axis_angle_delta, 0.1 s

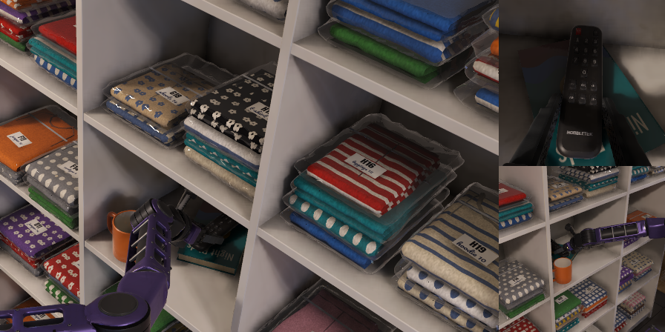R 773 -5 42, 78 1 -62, 0 -100 -1, 46. Camera -165 -727 1094, 67 46 -58, 64 -76 13

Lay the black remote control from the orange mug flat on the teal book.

position: 0.0 0.0 -0.6; rotation: -0.17 -0.97 0.19 0.3; gripper: 4.3
